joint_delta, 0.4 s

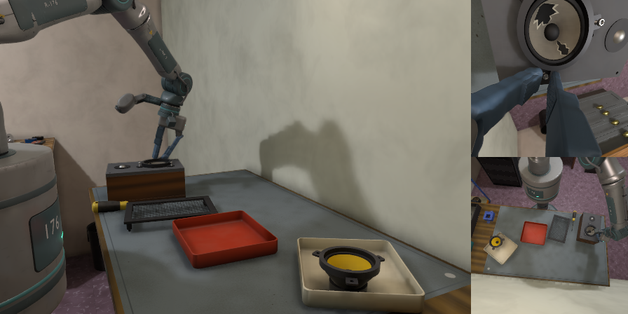R joints -57 62 69 18 58 -36, 334 590 910, -29 4 -95, -94 14 30, 13. Torso joints 280. Base. Camera 365 -644 1140, 18 96 -19, 98 -19 -2

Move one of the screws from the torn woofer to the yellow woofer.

R499503500501497499500 B500500500
